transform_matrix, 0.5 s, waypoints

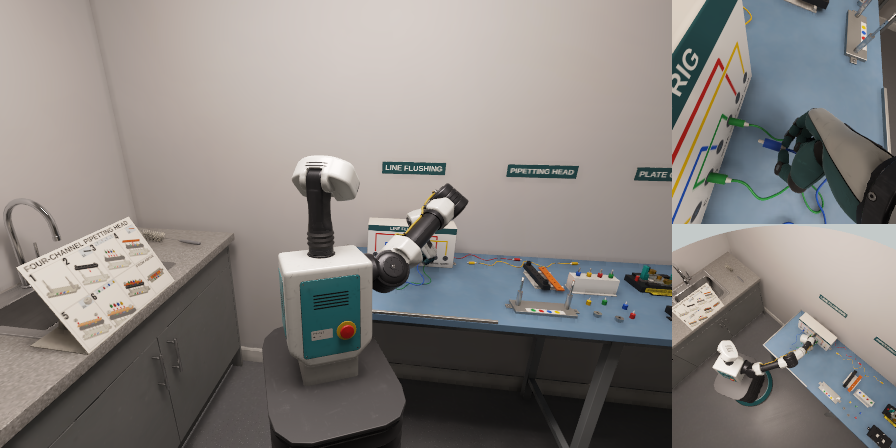R 493 -548 77, 43 16 -89, -54 -74 -40, 0, tips 17 36 106, 19 53 108, 7 44 67, -10 41 60, -21 41 54. Base. Camera -718 154 746, 91 -24 -34, -26 -97 0
matrix: 0.721 -0.544 0.429 0.493 -0.655 -0.738 0.164 -0.548 0.228 -0.399 -0.888 0.077; gripper: 0.000; thumb: 0.017 0.036 0.106; index: 0.019 0.053 0.108; middle: 0.007 0.044 0.067; ring: -0.010 0.041 0.060; little: -0.021 0.041 0.054
base: 0.000 0.000 0.000

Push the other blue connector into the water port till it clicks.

matrix: 0.805 -0.410 0.429 0.524 -0.528 -0.825 0.202 -0.543 0.271 -0.389 -0.880 0.048; thumb: 0.017 0.040 0.105; index: 0.020 0.050 0.107; ring: -0.010 0.042 0.060; little: -0.021 0.040 0.054
